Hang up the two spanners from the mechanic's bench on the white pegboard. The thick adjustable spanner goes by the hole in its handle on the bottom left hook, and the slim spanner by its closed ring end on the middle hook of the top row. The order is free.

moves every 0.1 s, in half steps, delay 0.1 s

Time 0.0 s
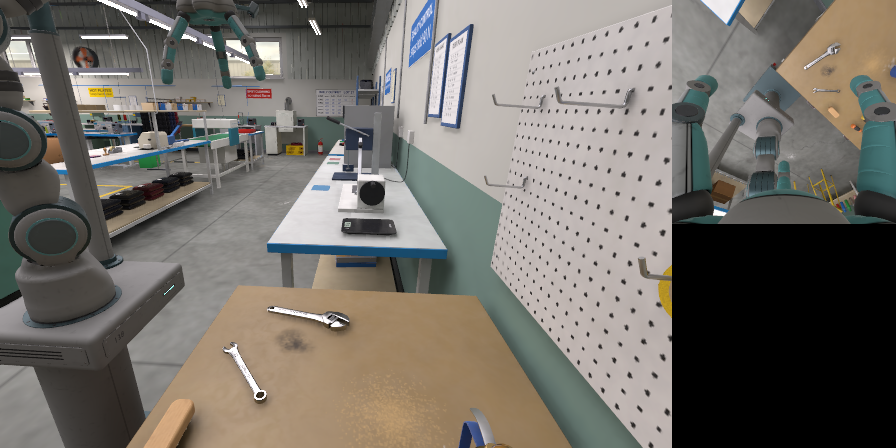C520 R435486443506600499515498401185t500394679i591553679m409553679e350469399

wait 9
R501502498500498500500t500501500i499500500m501500500
R505514496500490500500t500512500i490494500m510494500
R512530491498480499500
R524554483498464496500t500510499i491495499m509495499
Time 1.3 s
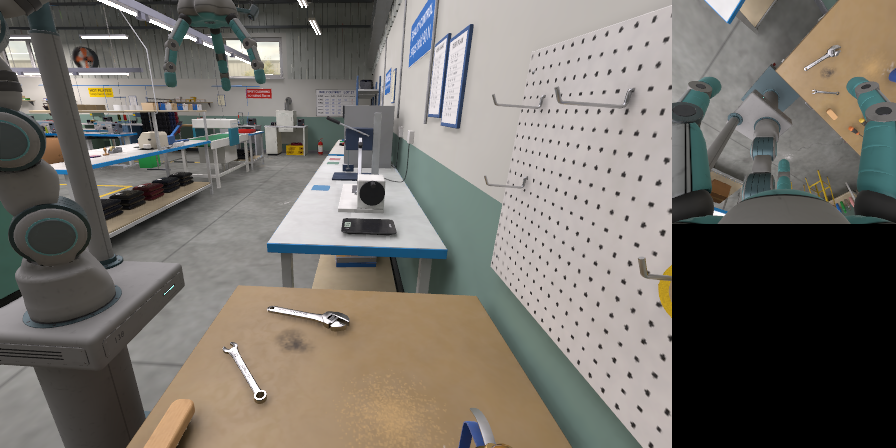C520 R436488443506600499520498402176t500402679i585549680m415549680e349469398

R533576477496448495500t500507499i491495499m509495499
R538588474495438494500t500506500i490494500m510494500
R539592472493436492500t500506500i490494500m510494500
R541594471493436492500t500506500i489494500m511494500
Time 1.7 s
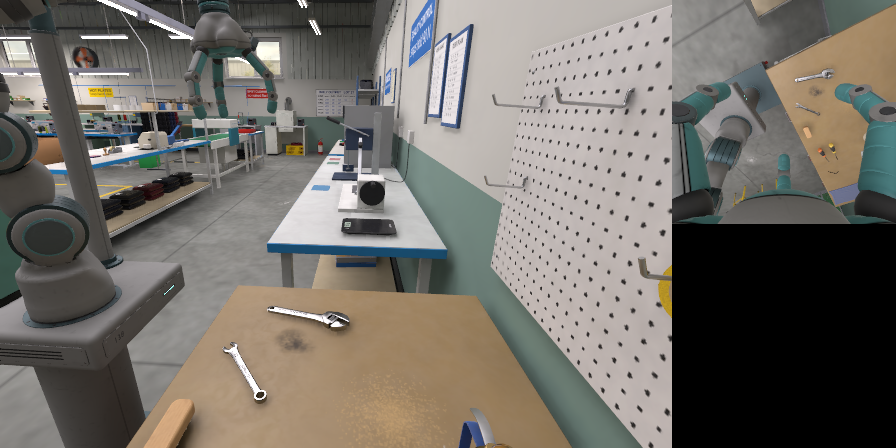C520 R444507437511599499561493421148t500413679i571541679m429541679e344470395

R541596474493436492500t500507500i490494500m510494500
R541594474492436491500t500508500i490494500m510494500
R539594472489434491500t500509500i490494500m510494500
R541594471489434491500t500509500i490494500m510494500
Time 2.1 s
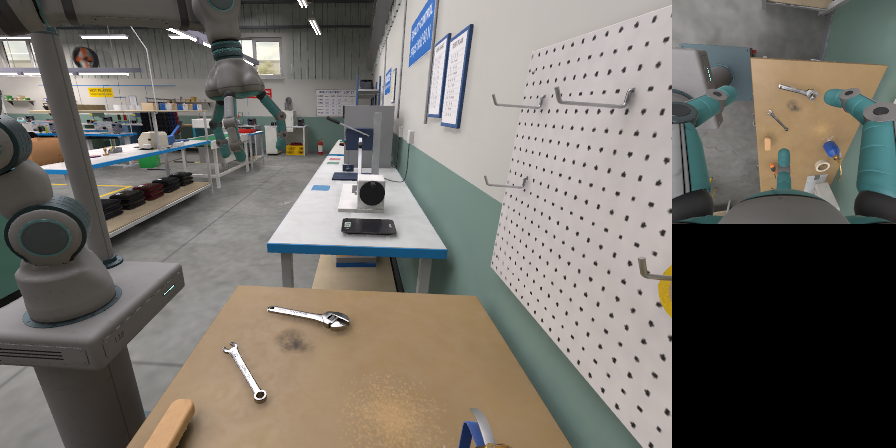C520 R452526432515599500588486454125t500422679i560535679m440535679e342471395

R541594471489436491500t500509500i490494500m510494500
R541594471489436491500t500509500i490494500m510494500
R541594474486436492500t500509500i490494500m510494500
R541594474485436491500t500512500i489494499m511494499
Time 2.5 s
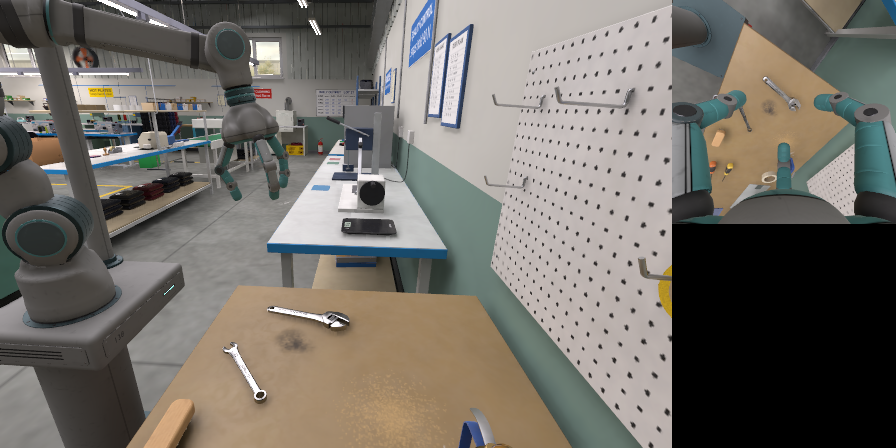C520 R461546425520598501598480503098t500434679i548527679m452527679e343471398

R542596472485436491500t500512500i489494493m511494493
R541594471485438491500t500512500i490494488m510494488
R539594472485438491500t500512499i489494484m511494484
R541594474483438492500t500512494i496498493m504498493
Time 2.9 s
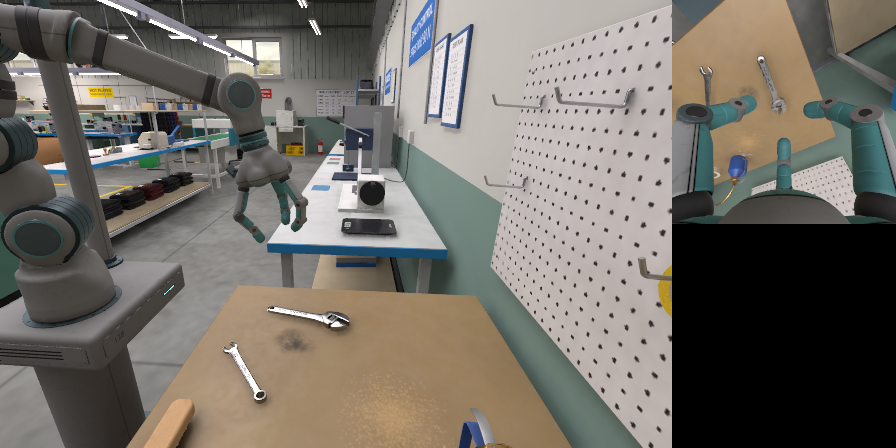C520 R470567419526597501584477550066t500449679i533519669m467519669e349471401

R541594474483442492500t500511488i497498494m503498494
R536590477485450496500t500511486i498499497m502499497
R533584480489458501500t500509493i497498497m503498497
R529580482489468507500t500508499i489494494m511494494
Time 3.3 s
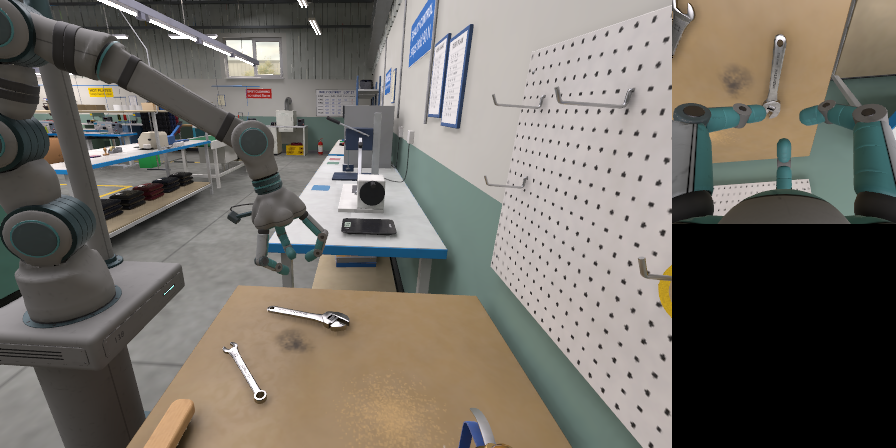C520 R479590414527596502553484583046t500466665i528516661m472516661e365473406

R525578484491476508500t500499501i499500500m501500500
R523574487493478509500t500500495i502501501m498501501
R523568487494480511500t500500497i501500500m499500500
R516552489495486506500t500501497i503501501m497501501
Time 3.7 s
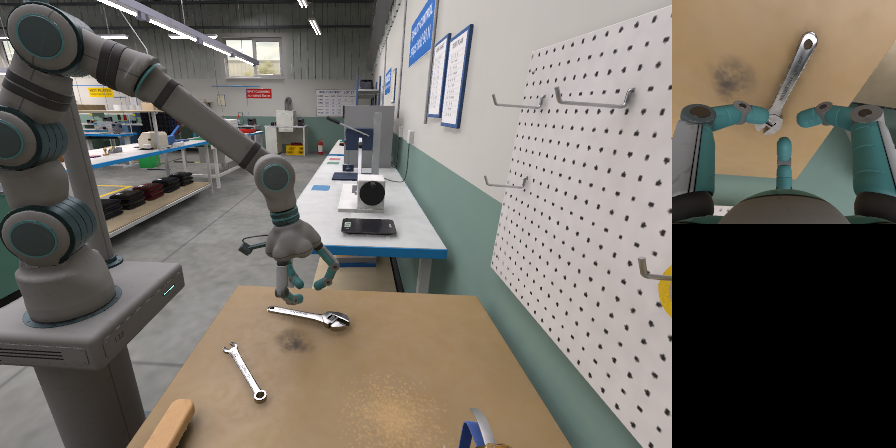C520 R484604411520598500539491592042t500468662i526515660m474515660e378475408

R509532495498490503500i502501501m498501501
R507512498
hold
hold
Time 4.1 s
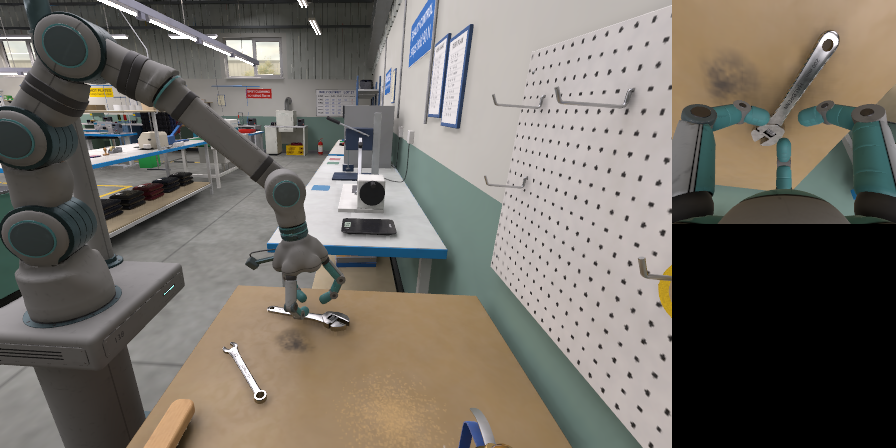C520 R486610409518598500534494594044t500468661i527516661m473516661e386479409

hold
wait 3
R499506504499498504500
R498512506499496512500
R499520507499494517500
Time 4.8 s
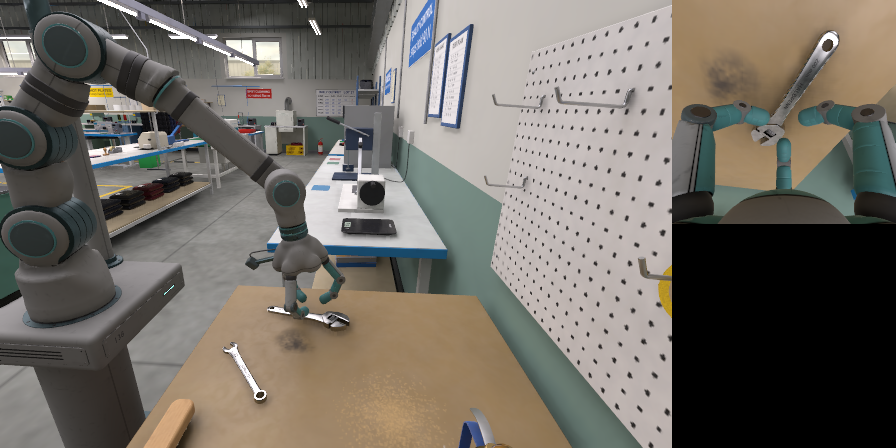C520 R486611410517599500533494594044t500468661i527516661m473516661e387479410

R501526508499494517500
R501528506499496517500
R500524503500498513500
R500520500501498508500
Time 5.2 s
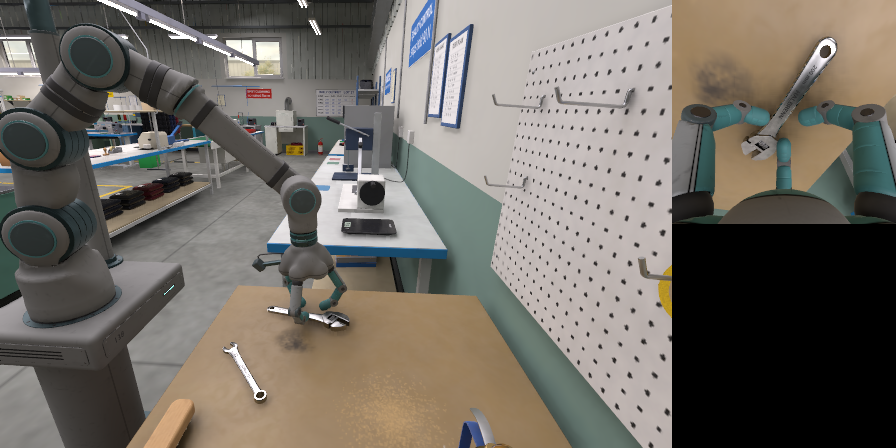C520 R485616411504600499530499595044t500468661i527516661m473516661e396483411

R500518500
R500512500
R500508500500502500500
Rm499500501
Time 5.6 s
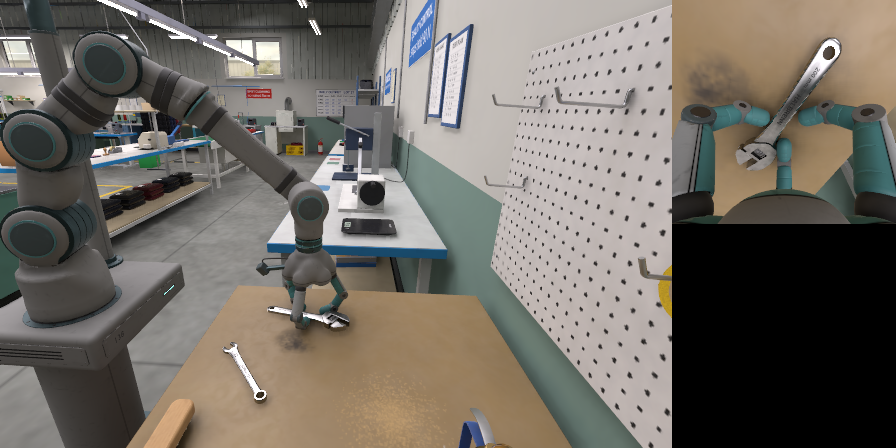C520 R485619411500600500529500596043t500468660i527515660m473516660e399485412

Ri500501501
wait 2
Rt500505501i496499501m503497501
hold
Rt500505501i496498501m503497501
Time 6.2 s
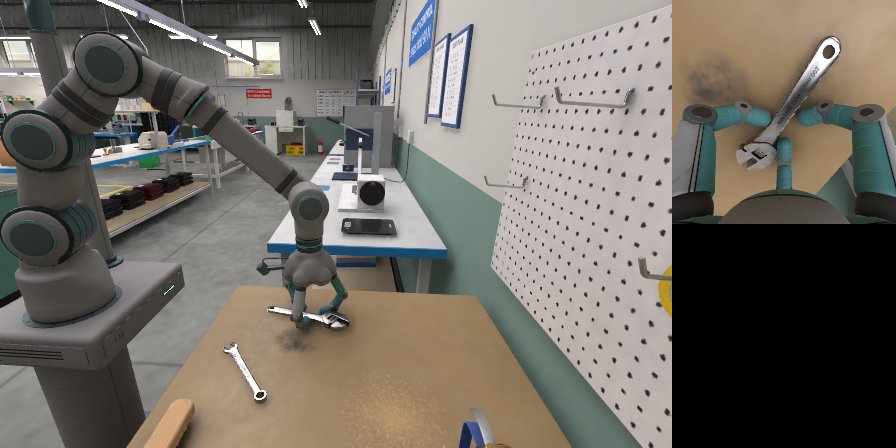C520 R485619411500600500530500595038t500472661i525514660m475515661e399485412

Rt500498500i496498500m504497500
Ri496498500m504497500
Ri496498500m504497500
Ri497498501m504498501
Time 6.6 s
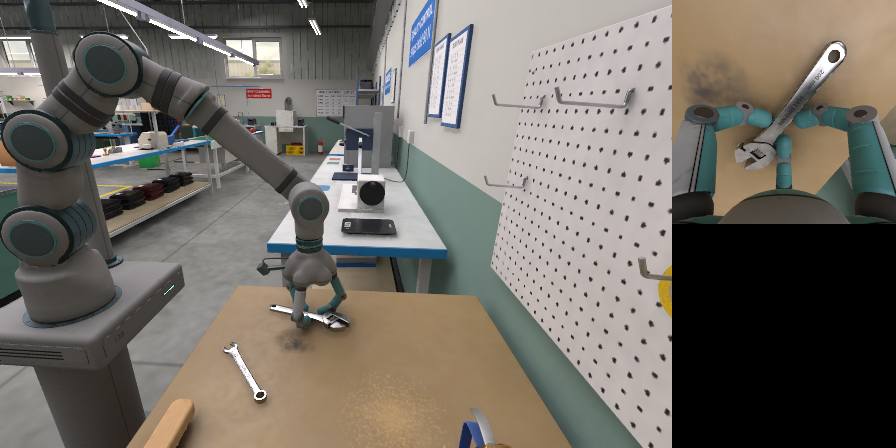C520 R485619412500600500530500595032t500471660i521513660m479512660e399485412

Ri497498501m504498501
Ri497498501m504498501
Ri501500501m504498501
Rm504498501
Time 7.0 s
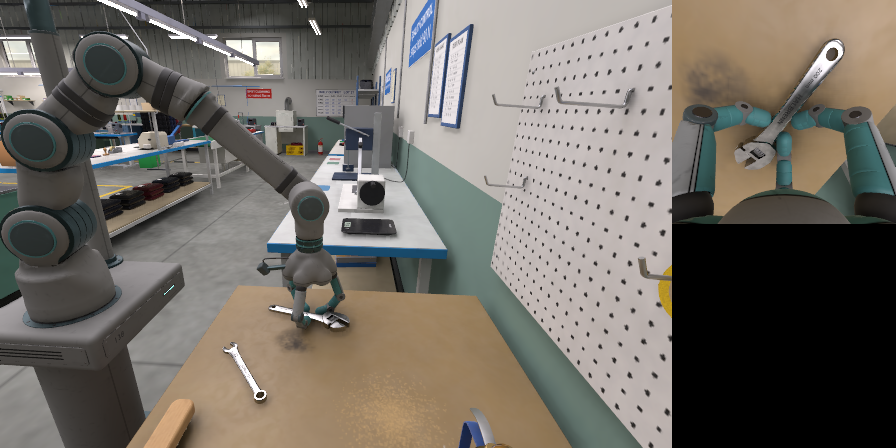C520 R485619412500600500530500595027t500470660i518511660m484510660e399485412

Rm504497500
Rm504497500
Rt500496501m504497500
hold
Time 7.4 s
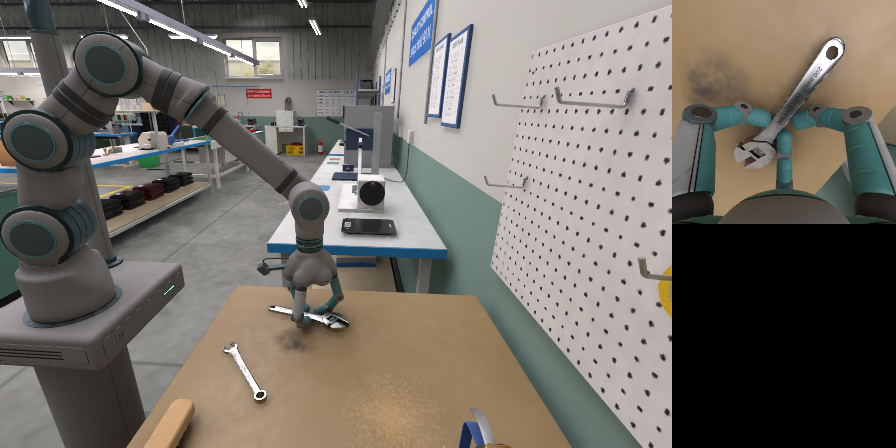C520 R486619412500600500530500595024t500469660i519511660m489508660e399485412

Rm504497501
hold
Rm503497501
Ri500500501m500499500
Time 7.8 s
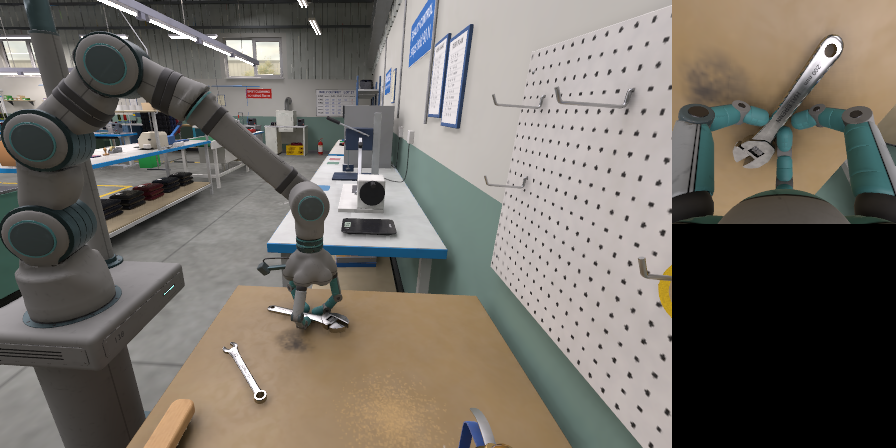C520 R486619412500600500530500595023t500467660i519511660m493505661e399485412

Rt500503499i494497497m504497496
Rt500508497i489494493m509494491
Rt500510495i487493490m512492488
Ri491495493m509492491
Rt500508496m509492492
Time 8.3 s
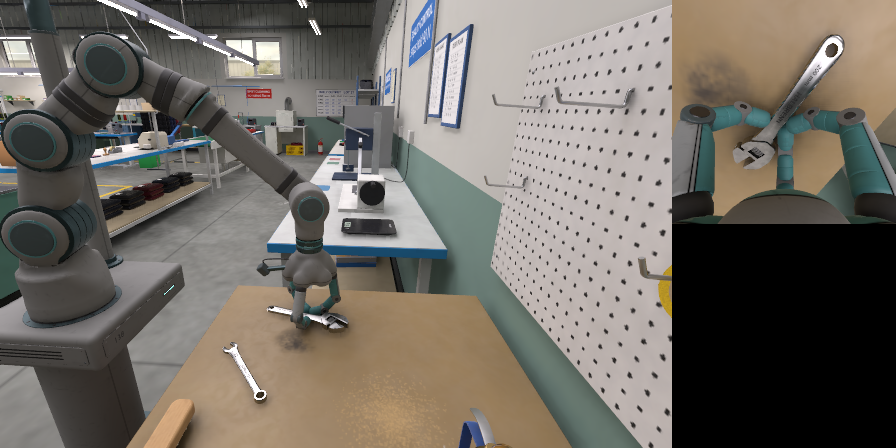C520 R485620411500600499530501595014t500470659i512507656m496505657e399485412

R497504500t500508496
hold
hold
R497498500500500497500
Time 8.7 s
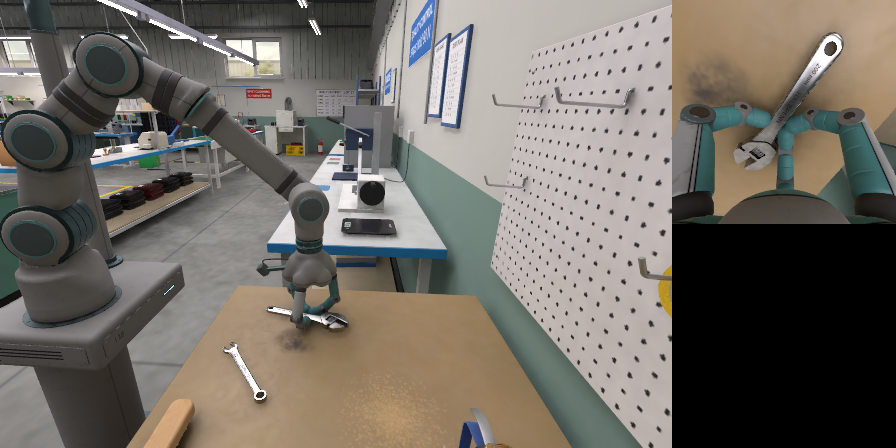C520 R485620411500600499530501595013t500470658i512507656m497505657e399485412

R497492500501500493500
R497480500501500486500
R500466500500502480500
R503452500502512481500
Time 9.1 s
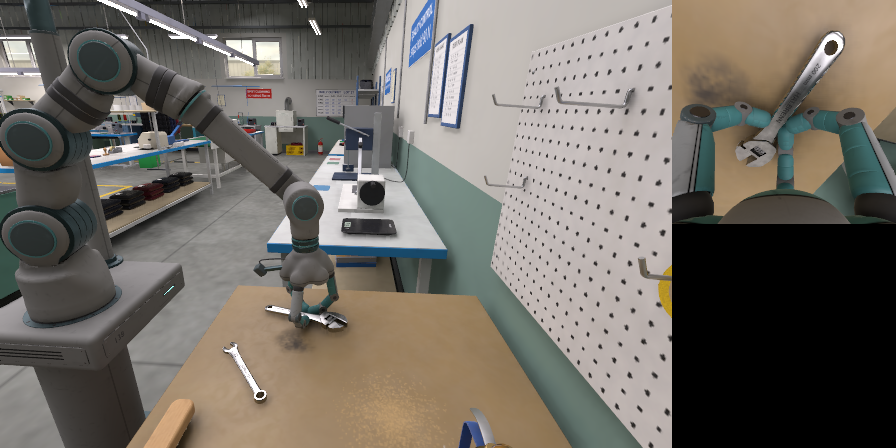C520 R485618411505600500530499595013t500470659i512507657m497505658e396483412

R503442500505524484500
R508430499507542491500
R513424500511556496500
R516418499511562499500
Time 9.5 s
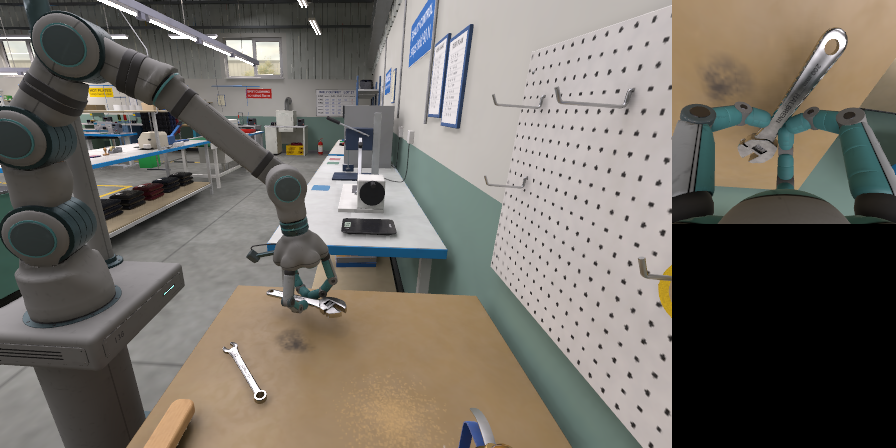C520 R486606411517599501546492588013t500470659i512507657m498505657e385478409

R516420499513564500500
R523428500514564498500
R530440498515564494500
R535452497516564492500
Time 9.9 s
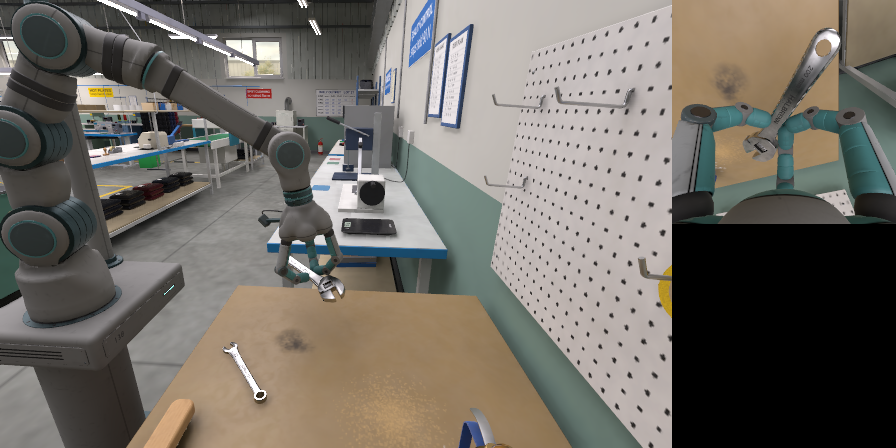C520 R490590411519598502581483556012t500471659i513506657m498504657e379475408

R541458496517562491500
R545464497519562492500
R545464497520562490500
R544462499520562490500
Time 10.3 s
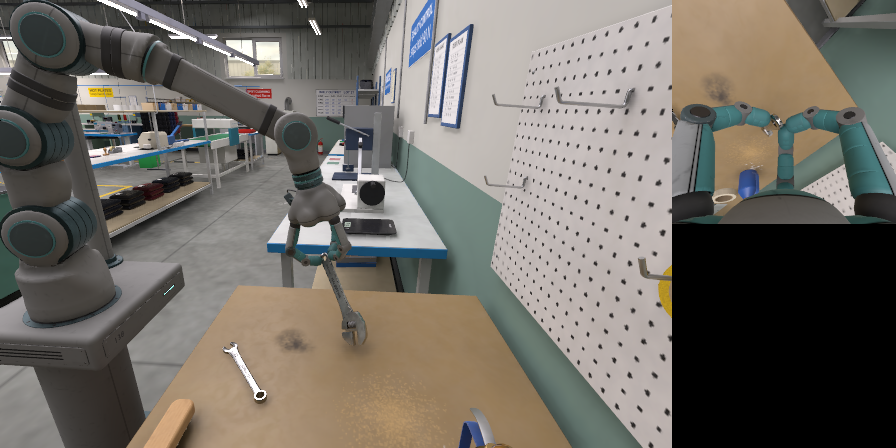C520 R499581411526596504596474509013t500470660i513506657m498504657e380475408

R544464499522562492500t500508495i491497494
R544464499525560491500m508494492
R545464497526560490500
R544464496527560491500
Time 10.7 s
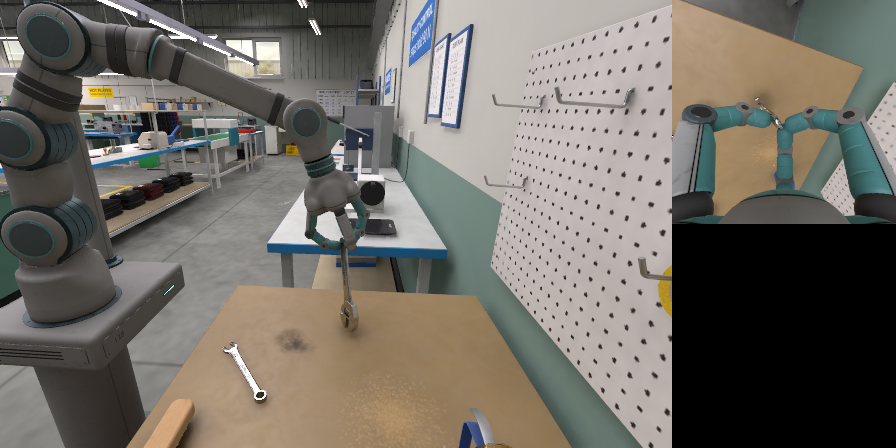C520 R509573411534594506587471461011t500471659i513505656m498503657e382476408

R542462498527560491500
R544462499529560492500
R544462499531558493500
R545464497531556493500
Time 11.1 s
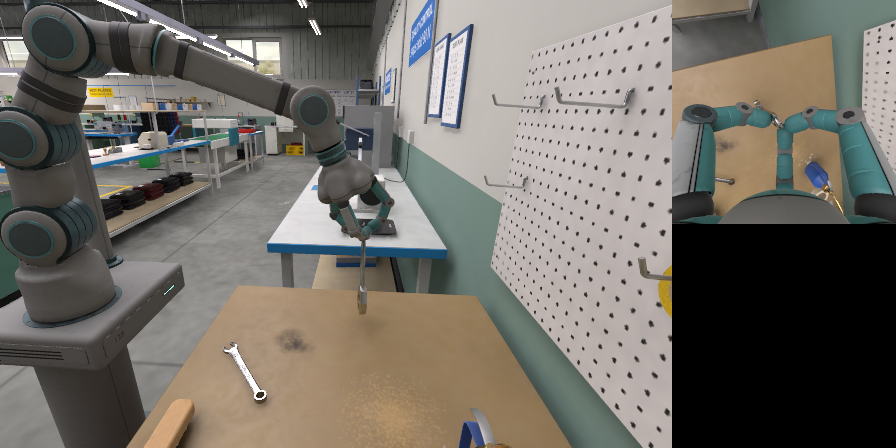C520 R520564410543590508554481418011t500471659i513505656m498503657e386476407

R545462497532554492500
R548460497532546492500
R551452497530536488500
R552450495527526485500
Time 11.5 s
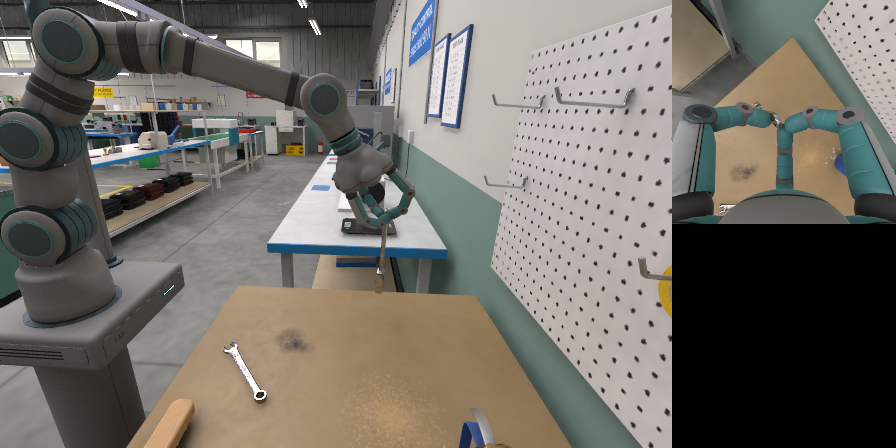C520 R530557410550586510522499402011t500471660i513505656m498503657e389477407

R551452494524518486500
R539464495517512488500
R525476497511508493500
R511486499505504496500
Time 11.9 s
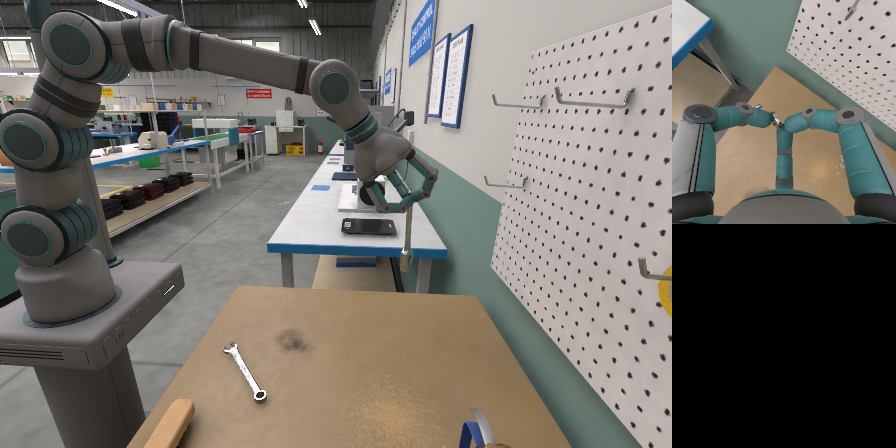C520 R541548409560578516507514401010t500472660i512504656m498502657e392479406

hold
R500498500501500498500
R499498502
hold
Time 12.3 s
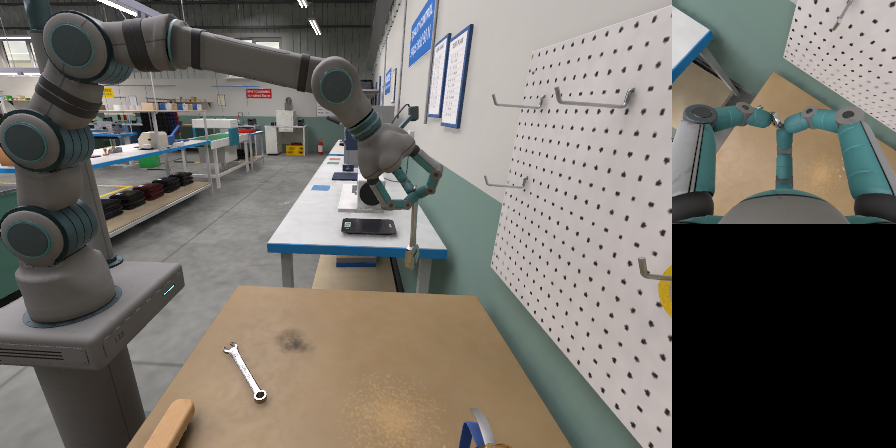C520 R542546409562577517506517402010t500472660i512504656m498502656e393479406

hold
hold
R488504499499500502500
R473512499499502504500
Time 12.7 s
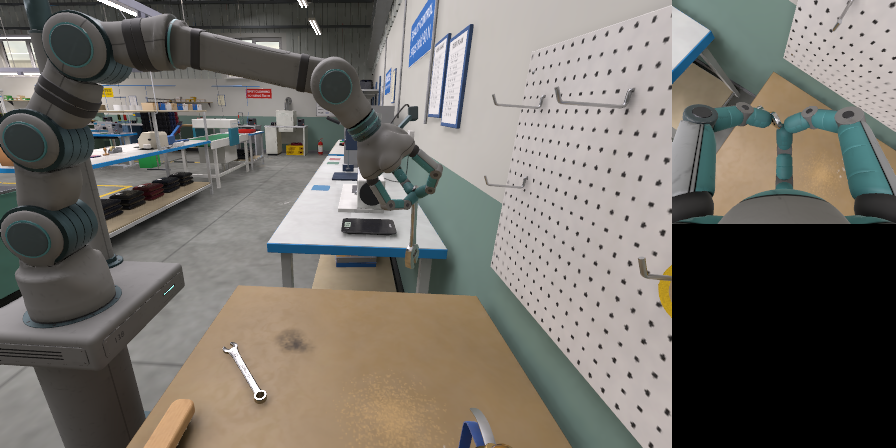C520 R541546409561577516506516401010t500472660i512504656m498502656e392479406

R453522499495502509500
R436530498493504512500
R424538497493506515500
R421540497493506515500
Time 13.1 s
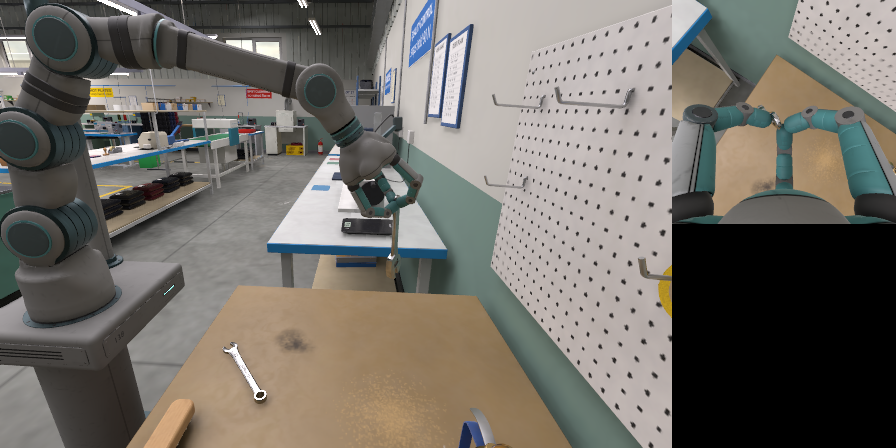C520 R528553408555583511501512401010t500472660i512504656m498502656e384476406

R420540499492504517500
R420540499492504517500
R420540499492506517500
R423538498491506515500
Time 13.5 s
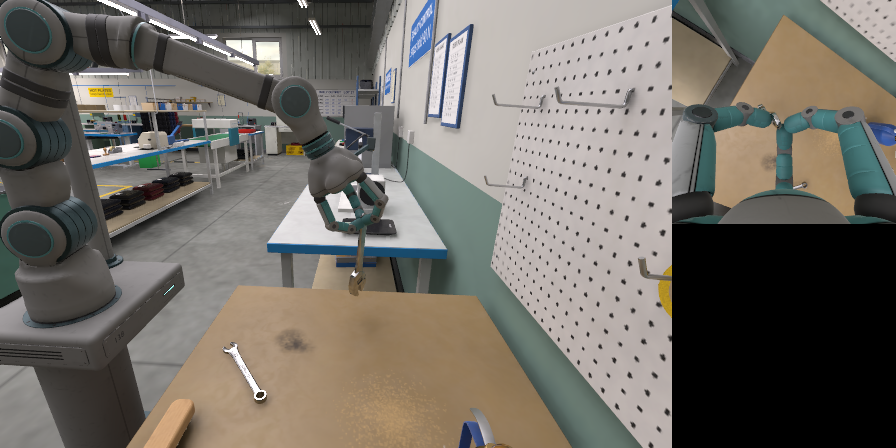C520 R513562408547588505497507400010t500472660i512504656m498502656e376474406

R434538497492506514500
R451536498495504514500
R484530498496502512500
R515524497498502509500
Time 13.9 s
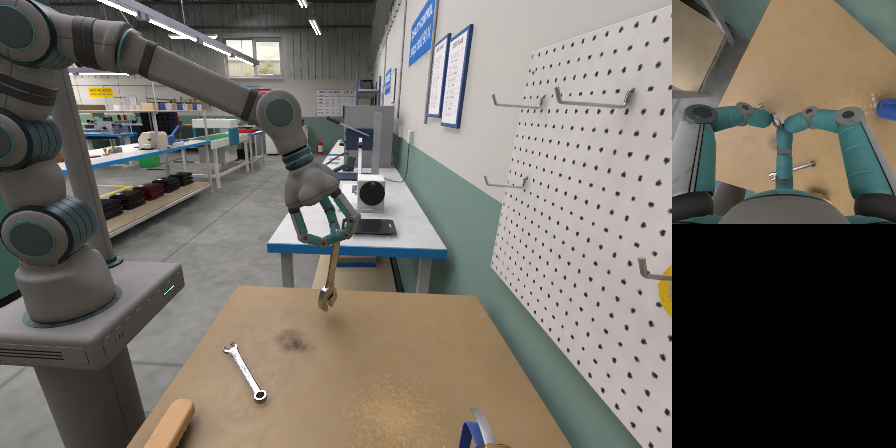C520 R500570407538592499494501400010t500472660i512504656m498502656e370473406

R536520495499502507500
R546518496
R551518497500500503500
R551520497502500504500
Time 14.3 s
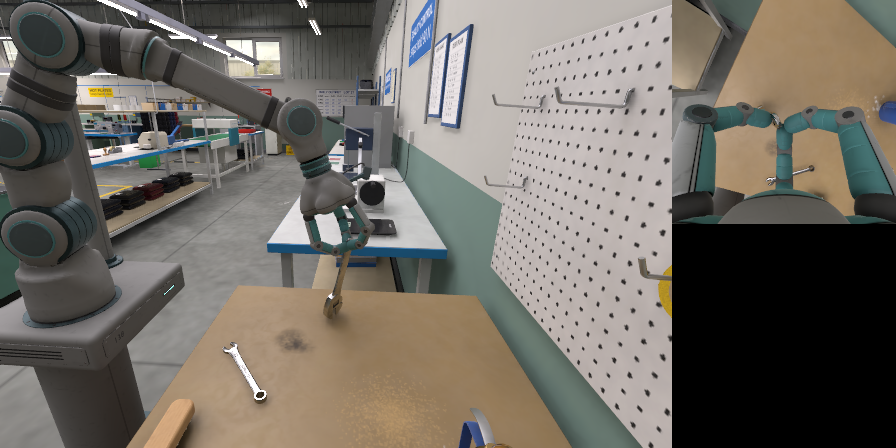C520 R508574406535594497493500400010t500472660i512504656m498502656e380475407

R555522495501500506500
R561524494
R565526495500500503500
R568528494500500503500
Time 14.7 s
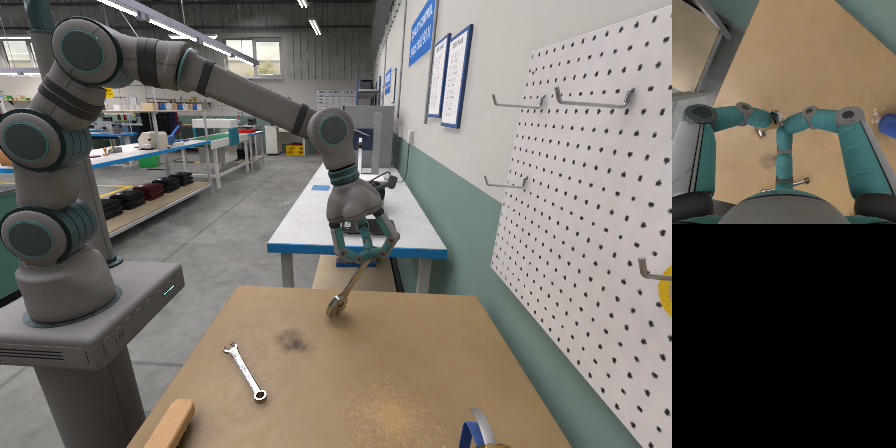C520 R520579405531595498493500400010t500472660i512504656m498502656e394480409

R568534494500500503500
R566542493499500504500t500506496i494499497m506496495
R561552494501500506500t500503497i497501499m503498498
R558560494502500507500t500501498i500503501m500500501
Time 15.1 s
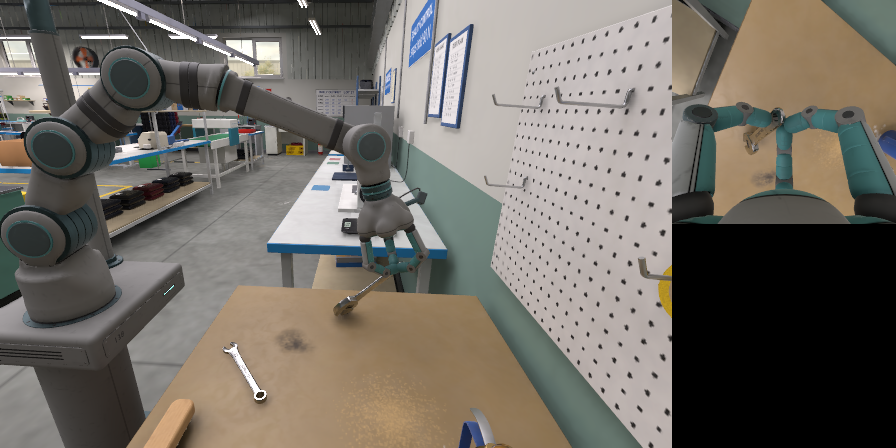C520 R535587404526596498493500400010t500471660i513504656m498502656e410490410

R551564497501500508500t500499499i501504503m498500502
R542564498499500507500i501503502m499500501
R534564499501500506500
R528564497501500506500t500501500i499500500m501500499
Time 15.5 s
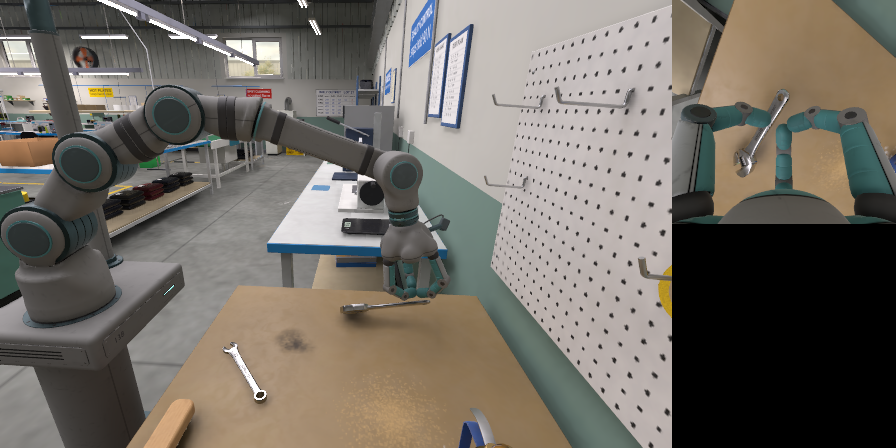C520 R545601403520598498493500400014t500470659i514508658m496502658e426505411

R520560498501500508500t500500502i498499503m499501503
R514552498501500506500
R508542499501500506500i497499501
R506532499i495498500
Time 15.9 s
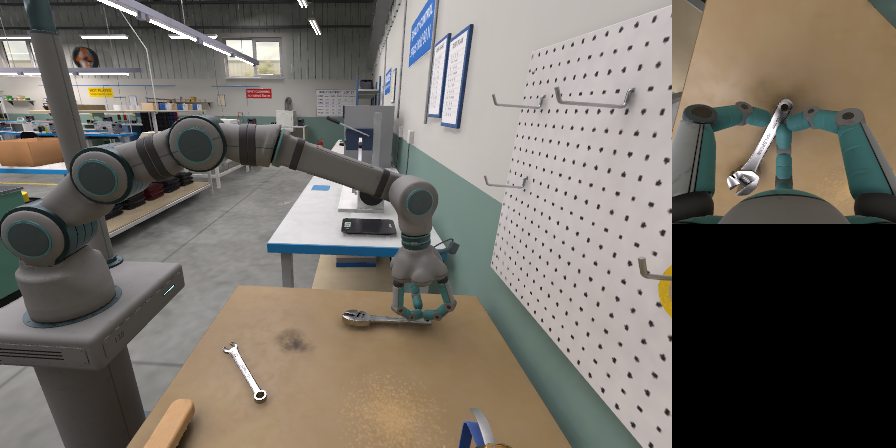C520 R549614403514599499493500400014t500470661i513507661m495503661e434518411

R503522500500500503500i495497500
R501512498i495497500
Rt500496500i494497499
R499500502t500500498i493497494m506498496
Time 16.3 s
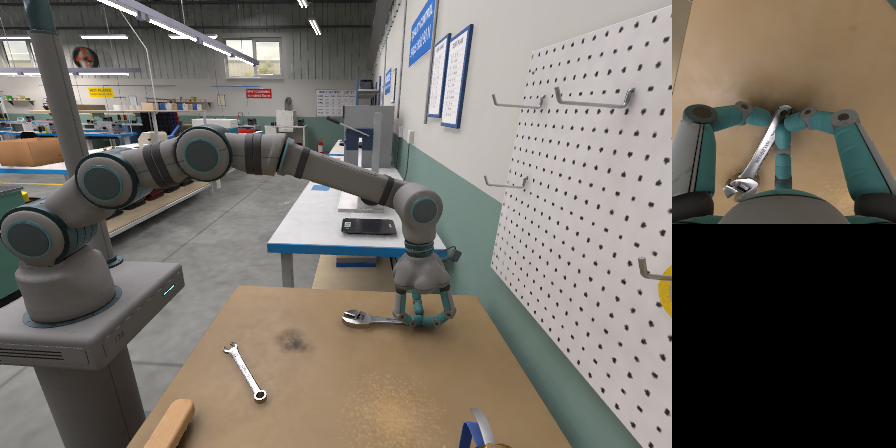C520 R550617403513599499493500400012t500469661i510505662m494501660e437522411

R499500502t500505496i489494489m511496491
Rt500510494i485492485m515494487
Ri486493487m514495488
Rt500503498i487495489m513497489
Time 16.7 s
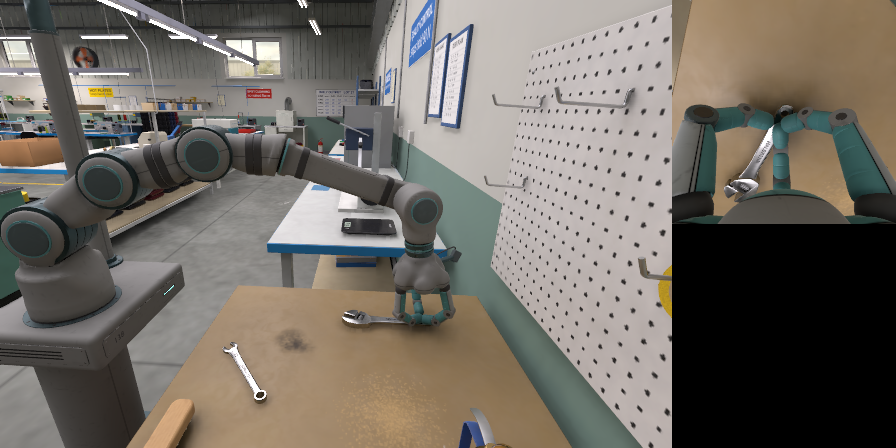C520 R549617403512599499493500400006t500476656i509501659m495496658e437523411

Rt500504499i485495489m512499490
Rt500500506i499504503m497507504
Rt500501506m497508504
Rt500502504i500503502
Rt500505501
